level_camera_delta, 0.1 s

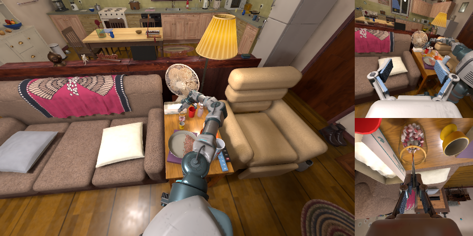R 22 784 742, -52 85 4, -8 0 -100, 8. L -477 382 -130, 25 7 97, 96 -17 -24, 96. Base. Head -72 50. Camera 913, 0 77 64, 100 0 0

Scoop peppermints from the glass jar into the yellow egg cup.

R500500500500500499492 L500500500500500500500 B500500500 E501500
